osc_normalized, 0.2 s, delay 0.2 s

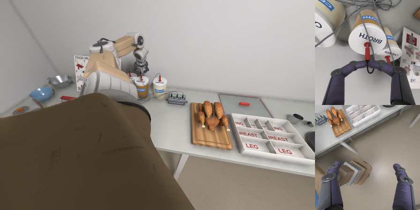R 284 -293 413, 36 39 -85, 48 -86 -18, 126, tips 0 -74 146, 0 74 147. L 231 838 214, 8 54 -84, -99 14 0, 1, tips 0 9 130, 0 -9 131. Base. Head 67 45. Camera 43 75 646, 28 66 -70, 92 -39 0

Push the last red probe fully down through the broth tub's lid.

[0.000, 0.000, 0.000, 0.000, 0.000, 0.000, -1.00, 0.000, 0.000, 0.000, 0.000, 0.000, 0.000, -0.001, -0.003, -0.021, 0.000, 0.000, 0.000, 1.00, 0.000, 0.000, 0.000, 0.000, 0.000, 0.000, 0.000, 0.000, 0.000, 0.000, 0.000]
